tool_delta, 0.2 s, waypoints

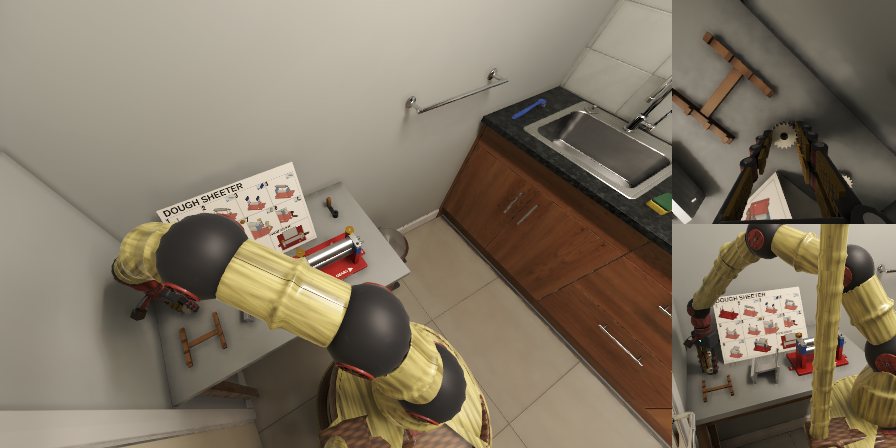R -467 848 268, -1 100 0, -96 -1 28, 37. Base. Camera 1732, 1 82 57, 100 -1 0

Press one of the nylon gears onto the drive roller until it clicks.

R491492481498502501463 B500500500
